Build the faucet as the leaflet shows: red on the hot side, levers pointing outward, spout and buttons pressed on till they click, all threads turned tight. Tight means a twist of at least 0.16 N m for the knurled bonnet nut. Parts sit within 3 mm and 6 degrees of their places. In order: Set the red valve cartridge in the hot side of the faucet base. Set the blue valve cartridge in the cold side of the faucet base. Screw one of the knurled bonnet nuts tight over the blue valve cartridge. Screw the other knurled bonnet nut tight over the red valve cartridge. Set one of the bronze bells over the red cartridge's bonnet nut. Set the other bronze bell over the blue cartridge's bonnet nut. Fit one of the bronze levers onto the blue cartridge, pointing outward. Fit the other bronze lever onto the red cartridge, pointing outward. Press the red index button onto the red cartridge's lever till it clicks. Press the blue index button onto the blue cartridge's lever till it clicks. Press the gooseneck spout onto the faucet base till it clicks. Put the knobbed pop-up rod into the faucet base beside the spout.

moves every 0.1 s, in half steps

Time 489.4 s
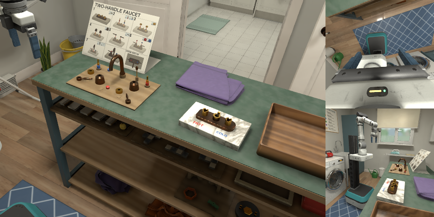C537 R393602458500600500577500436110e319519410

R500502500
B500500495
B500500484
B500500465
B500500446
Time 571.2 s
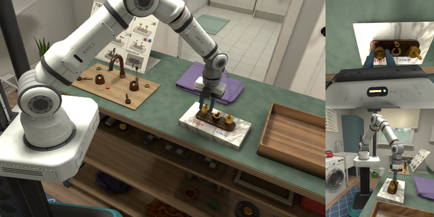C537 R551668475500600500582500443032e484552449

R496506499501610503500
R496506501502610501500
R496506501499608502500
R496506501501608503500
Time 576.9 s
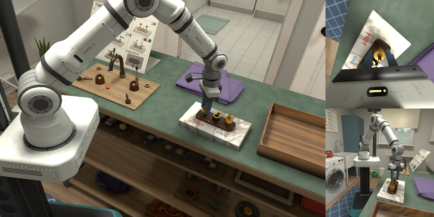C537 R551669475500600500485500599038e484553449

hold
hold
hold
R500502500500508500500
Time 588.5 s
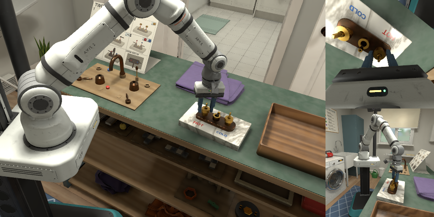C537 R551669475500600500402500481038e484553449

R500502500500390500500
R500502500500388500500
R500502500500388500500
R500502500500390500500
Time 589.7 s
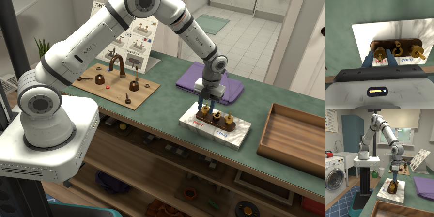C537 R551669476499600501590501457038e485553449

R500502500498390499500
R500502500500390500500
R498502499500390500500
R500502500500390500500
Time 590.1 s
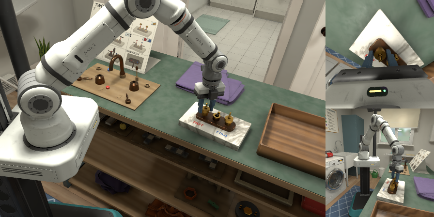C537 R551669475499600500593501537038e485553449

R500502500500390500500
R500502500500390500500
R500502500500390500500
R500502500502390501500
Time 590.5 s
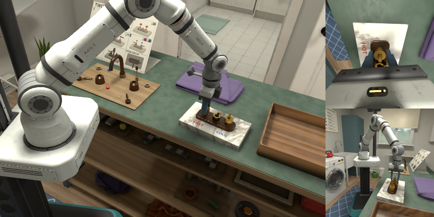C537 R551669476499600500535501594038e485554450

R500502500502396501500
R500502500500436500500
R498502499501478498500
hold
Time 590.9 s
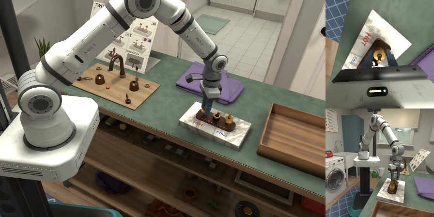C537 R551670476499600500486500599038e485553449

R501502498500500500462
hold
R500502500
hold
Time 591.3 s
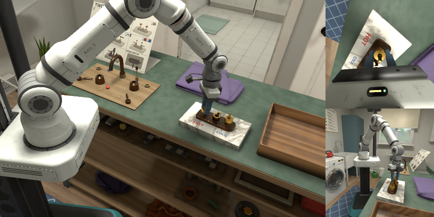C537 R551670475499600500486500599033e485553449

R500500500500508500500
R500502500500546500500
R500502500500588500500
R500502500500606500500
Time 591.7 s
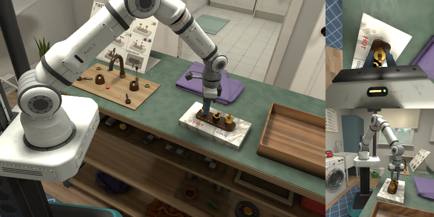C537 R551670475499600500520500598032e485554449

R498502499500610500500
R498502499500610500500
R498502499500610500500
R498502499500612500500
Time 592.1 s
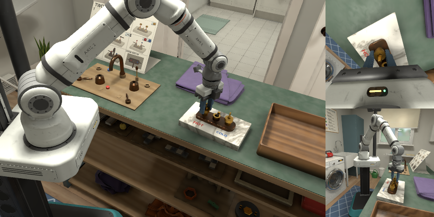C537 R551670476499600500585500552032e485553449

R498502499500612500500
R498502499500610500500
R498502499500610500500
R496502499500610500500
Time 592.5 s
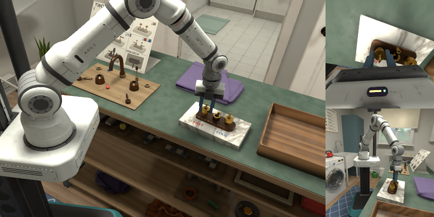C537 R551670476500600500596500471032e485554449

R496502499500610500500
R496502499500612500500
R496502499500612500500
R496502499500610500500
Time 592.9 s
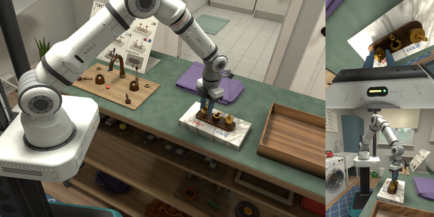C537 R551670475500600500543500410032e485554449

R496502501502610501500
R496502501502610501500
R496502501501610503500
R496502501501610503500
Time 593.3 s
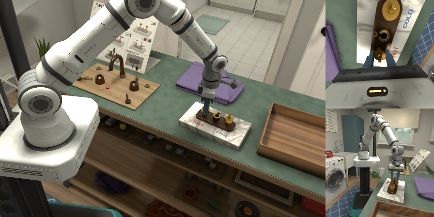C537 R551670475500600500463500407032e485554449

R496502501502612501500
R496502501500612500500
R496502501500610500500
R497502501500610500500
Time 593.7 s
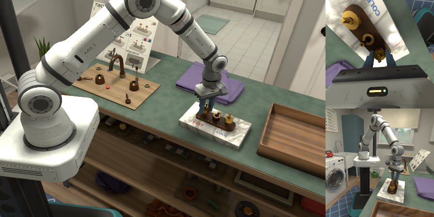C537 R551670475500600500406500465032e485554449

R497502501500610500500
R497502501500610500500
R497502501500610500500
R497502501500612500500
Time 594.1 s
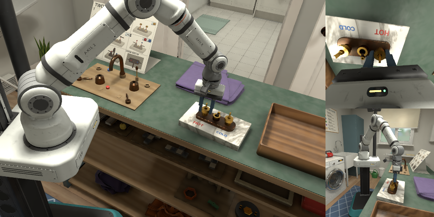C537 R551670475500600500411500546032e485554449

R497502501500604500510
R497502501500564500506
R499502502500522500500
hold
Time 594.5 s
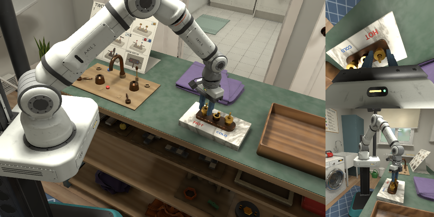C537 R551670475499600500444500583038e485554450

hold
hold
R498500499500458500500
R498500499500416500500
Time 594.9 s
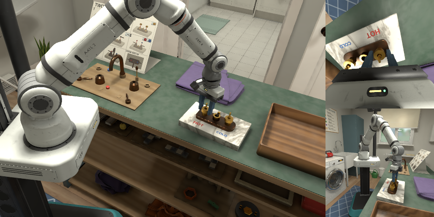C537 R551670475499600500428500569038e485554450

R500502500500400500500
R500502500500398500500
R500502500500398500500
R500502500500398500500
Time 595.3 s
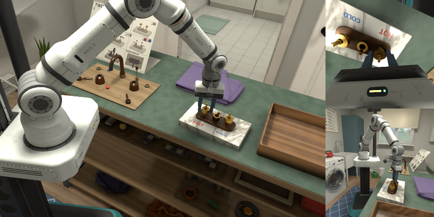C537 R551670475500600500400500500038e485553450

R500502500502398501500
R500502500502398501500
R500502500500398500500
R500502500500398500500
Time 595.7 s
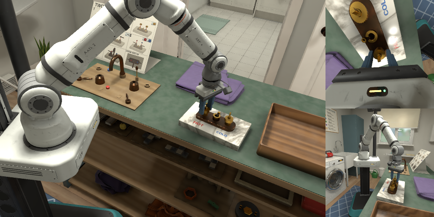C537 R551670476500600500429500430038e485553449

R500502500500398500500
R500502500500398500500
R500502500500398500500
R500502500500398500500
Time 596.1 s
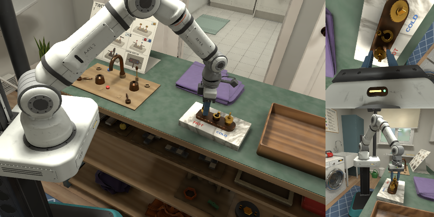C537 R551670476499600500488500401038e485554449

R498502499500398500500
R498502499500398500500
R500502500500398500500
R500502500500400500500
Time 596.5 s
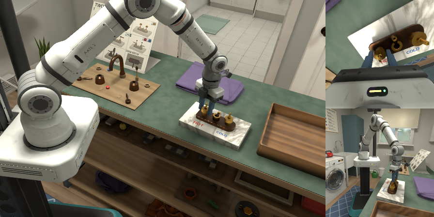C537 R551670476499600500568501426038e485554449

R500502500500400500500
R500500500500398500500
R500502500500398500500
R500502500500404500500
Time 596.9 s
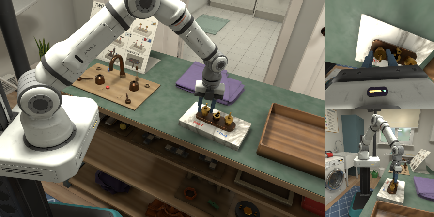C537 R551670475499600500600501493038e485554449

R498502499500440500500
hold
R500502500
R500502500500500500462
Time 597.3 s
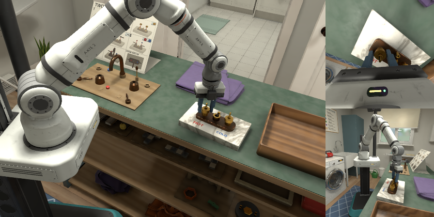C537 R551670475499600500599501511038e485554449

R500502500
hold
hold
R498502499500508500500
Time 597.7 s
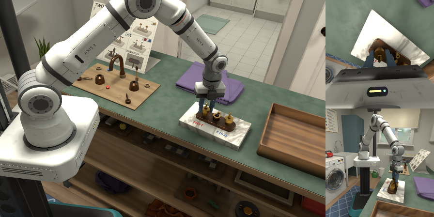C537 R551670476499600500599501510032e485554449

R498502499500546500500
R498502499500586500500
R498502499500604500500
R498502499500608500500
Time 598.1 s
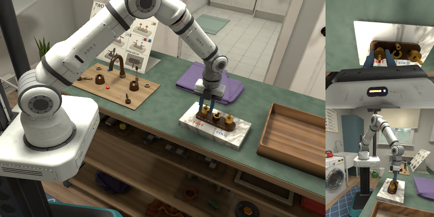C537 R551670476499600500591501459032e485554449

R496502499500608500500
R496502499500606500500
R496502499500606500500
R496502499500608500500
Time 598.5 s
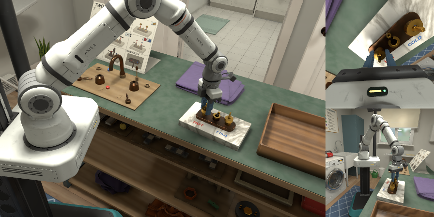C537 R551670475500600501524501403032e485554449

R496502501500608500500
R496502501500608500500
R496502501499608502500
R496502501499600502500
